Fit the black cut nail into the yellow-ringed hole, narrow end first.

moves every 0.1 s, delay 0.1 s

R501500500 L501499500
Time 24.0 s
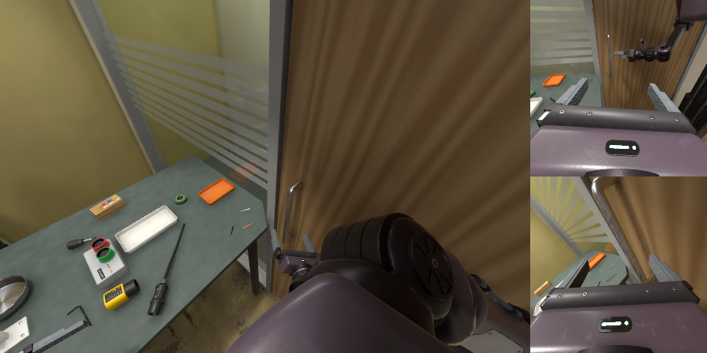C541 R521646344485513598591540509110e593598264 L416626268581508558557509419110e389569164 E449541

E510503
E535510
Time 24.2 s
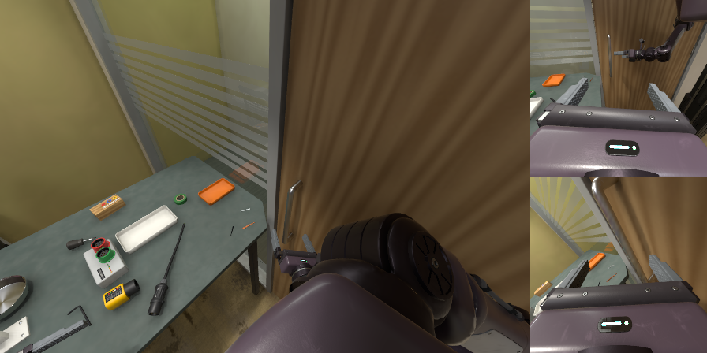C542 R522646344486513598592540508110e593598263 L416626268582508557557509418110e389569166 E450541

E569519
E598526
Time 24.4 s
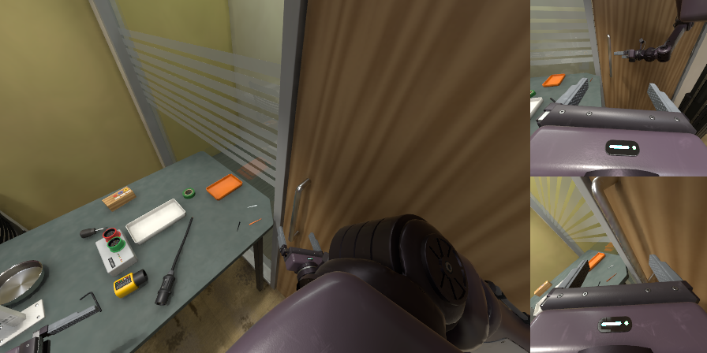C543 R536645341498513599592540497110e596598252 L421625278588508547546509412110e382568179 E457543

E613530
E609529
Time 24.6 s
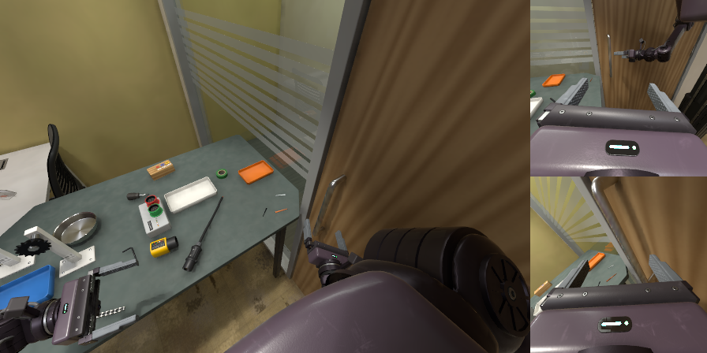C547 R561644329522513597588539475110e599596228 L435624296597508524524509403110e373567210 E471547

E587524
E553515
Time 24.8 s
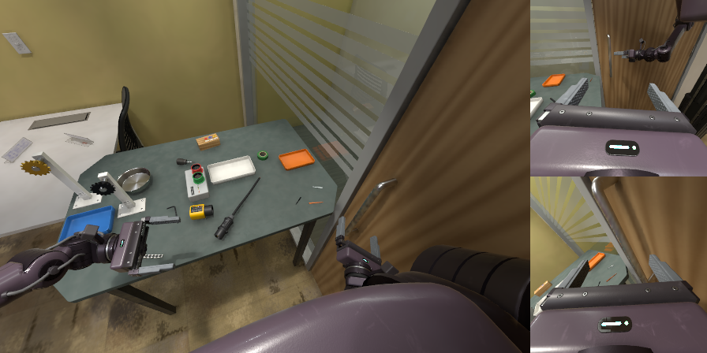C551 R582643313543513590581539456110e596595207 L451623309600508503502509400110e372566239 E484550

hold
hold
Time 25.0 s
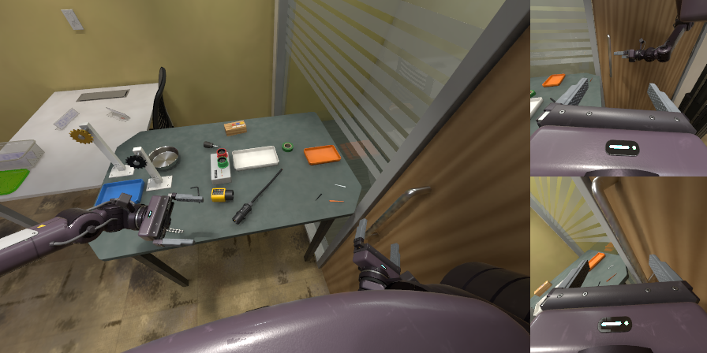C552 R588642307550513586577539450110e593595200 L458623313600508495494509401110e373565249 E488552

hold
hold
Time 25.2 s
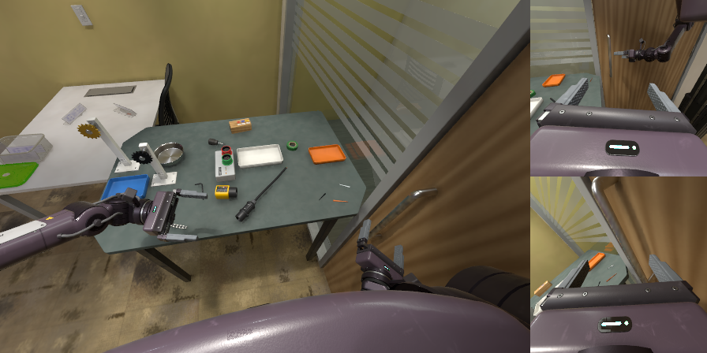C552 R588642306550513585577539449110e593595199 L458623313599508494493509401110e373565250 E489552

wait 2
R488502505494499503460
R475506514487498507460
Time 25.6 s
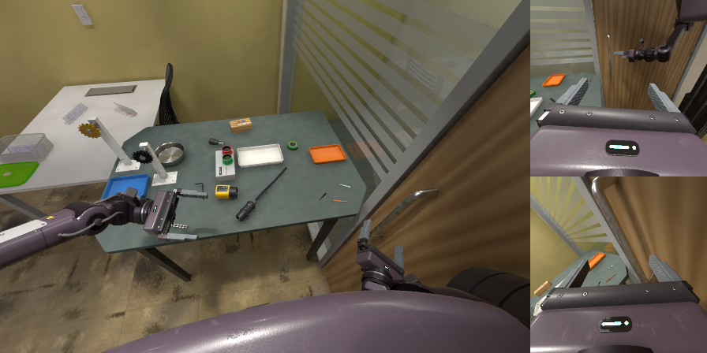C552 R588643306550514585576539449110e593595199 L458623313599508494493509401110e373565250 E489552

R471512526479498512460
R472517536473497515500 L500500499
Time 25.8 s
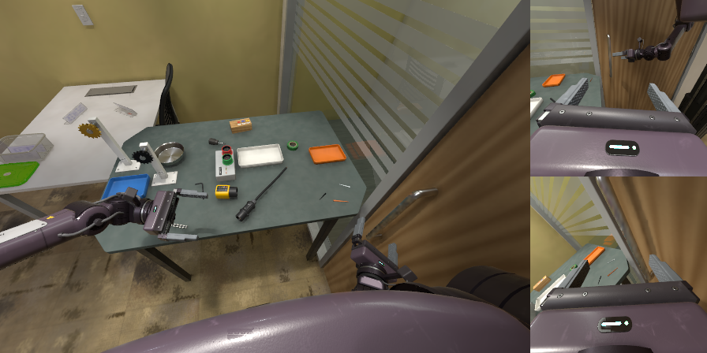C552 R581645311548528583574538445110e591599202 L458622313599508494493509401110e373565250 E489552

R475519542471495516500
R480520543471495517460
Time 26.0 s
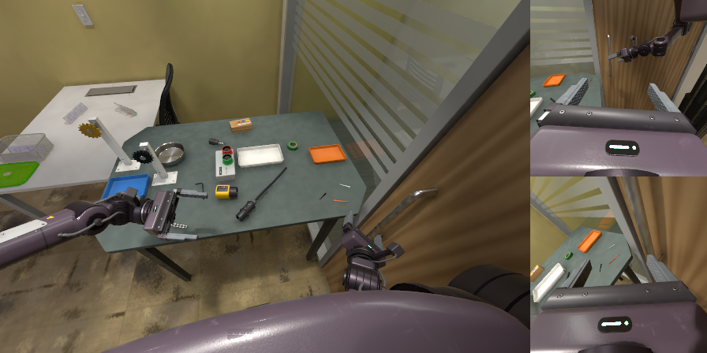C552 R577648318543545578572536440095e591603205 L458623314599508494493509401110e373565250 E489552

R488519540473496515460e482531537
R494516534475497513460e453536529
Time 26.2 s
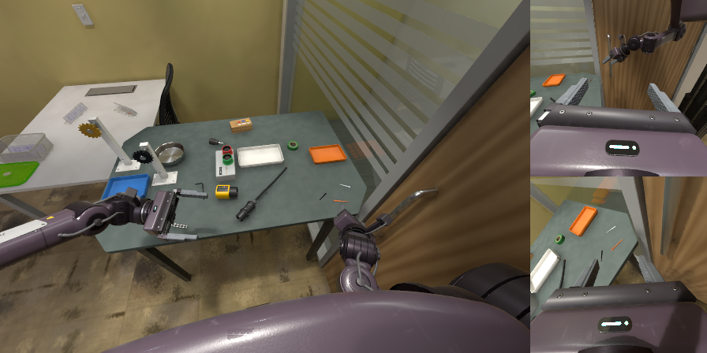C552 R572652328533566568570531436066e589610214 L458623313599508494493509401110e373565250 E489552

R495517532476497513500e427540538
R495520534474497514500e420535561
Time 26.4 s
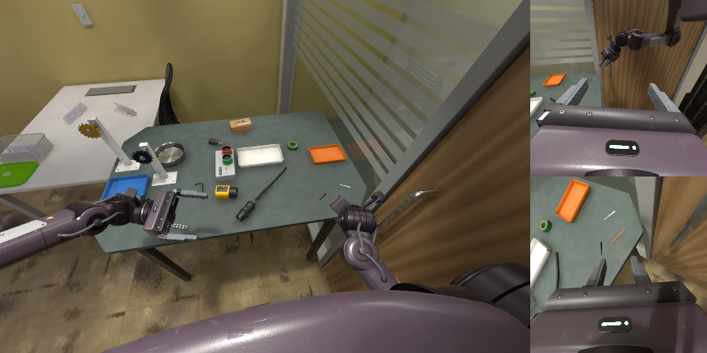C552 R571656336524580555569526432037e580617221 L458623313599508494493509401110e372565249 E489552

R494522536473496515500
R494522537474496515500
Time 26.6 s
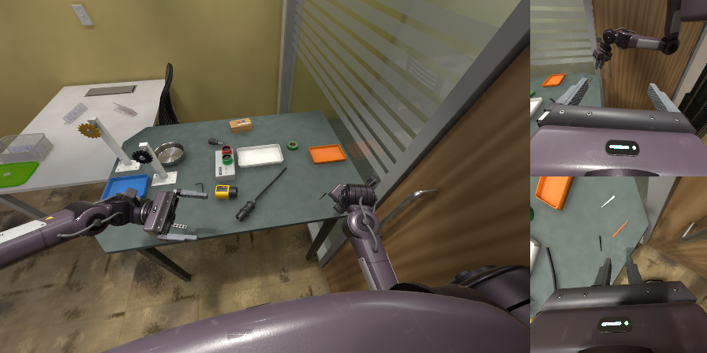C552 R570662347511593534567518428026e557627244 L458623313599508494493509401110e373565250 E489552

R496521536476496514500
R499517530479497512500
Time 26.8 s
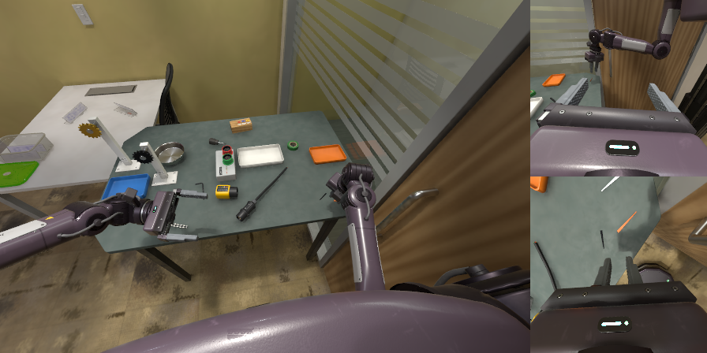C552 R569667354499599515568511428026e553625262 L458623313600508494493509401110e373565249 E489552

R501515522483498510500
R502515519485498508500
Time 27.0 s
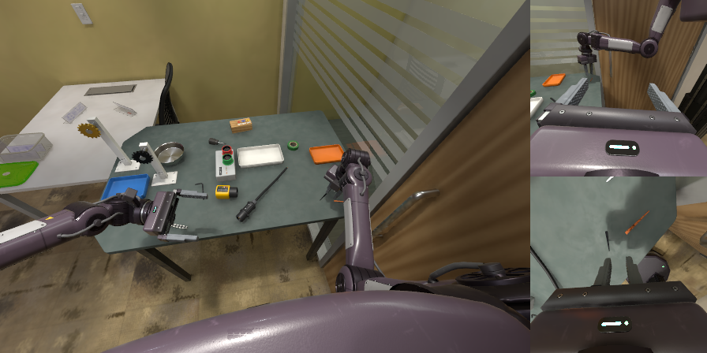C552 R568670359492600502569507428026e553623269 L458623312599508494493509401110e373565248 E489552

R500516518486498507500
R500518515490499505500
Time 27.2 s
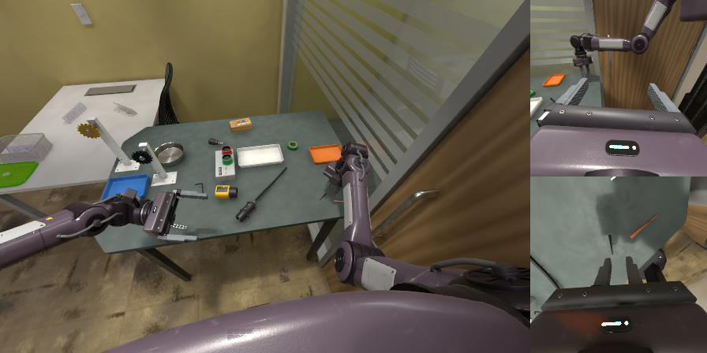C552 R568674364485598490570503428026e554618281 L458623312599508494493509401110e372565249 E489552

R501520511495500503500
R501513504498500502500
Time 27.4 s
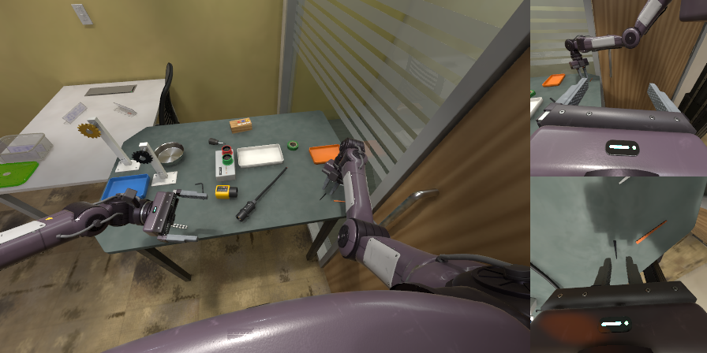C552 R568679368480596480570500429026e558610293 L458623312599508494493509401110e373565249 E489552

R501503499
hold
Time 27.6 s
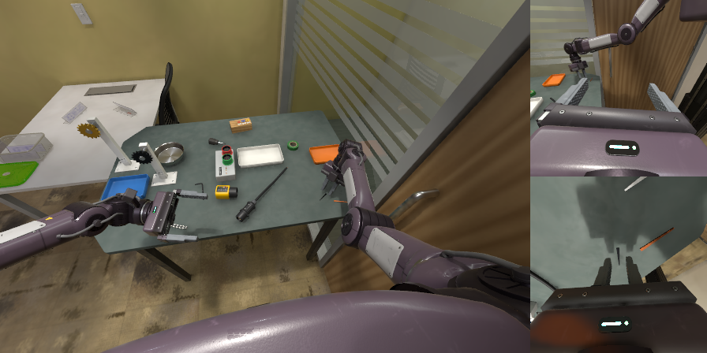C552 R569681369479595479570500429026e559609294 L458623312599508494493509401110e373565248 E489552

hold
hold
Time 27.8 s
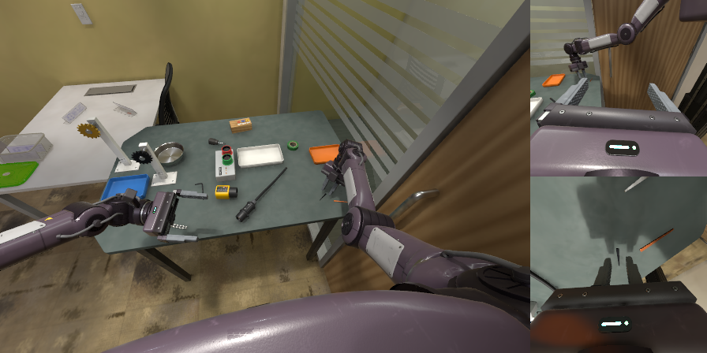C552 R569681369479596479570500429026e559609294 L458623312599508494493509401110e373565248 E489552

hold
hold
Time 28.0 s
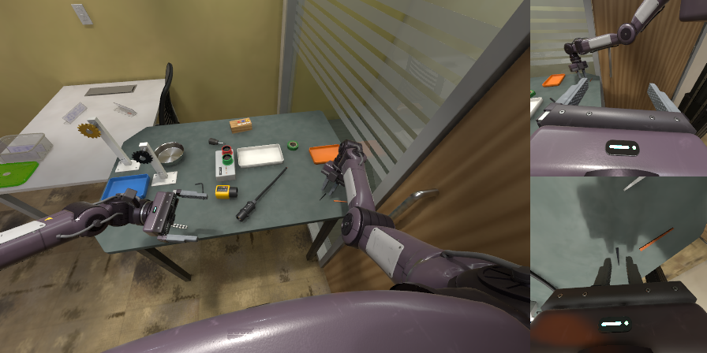C552 R569681369479596480570500429026e559609294 L458623312599508494493509401110e373565249 E489552

hold
hold
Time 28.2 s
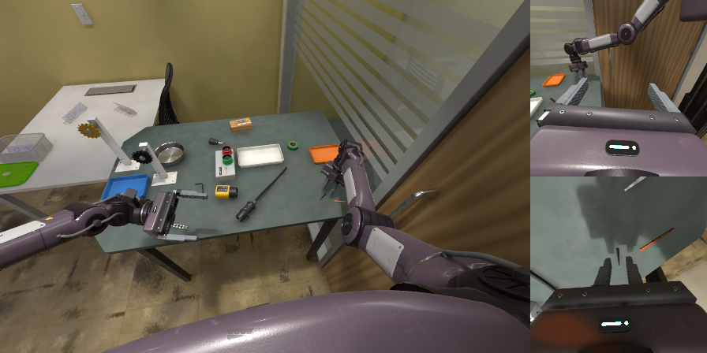C552 R569681369479596480570500429026e559609294 L458623312599508494493509401110e373565248 E489552

hold
hold
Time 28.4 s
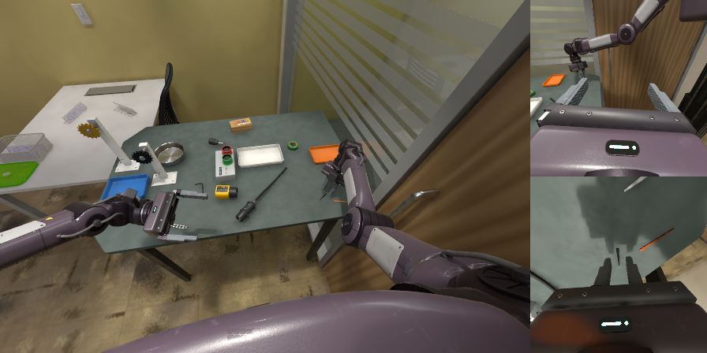C552 R569681369479596480570500429026e559609294 L458623312599508494493509401110e373565249 E489552

hold
R500499498
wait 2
